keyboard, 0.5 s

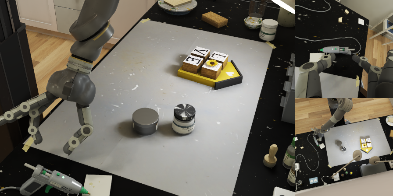R -212 627 645, -32 78 -53, -95 -28 15, 52, tips 0 -39 176, 30 125 157, 0 36 178, -30 123 159. Base. Camera 782, 1 61 79, 100 -2 0

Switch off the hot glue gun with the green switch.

> a1 f5 s12 ring 0 2 -1
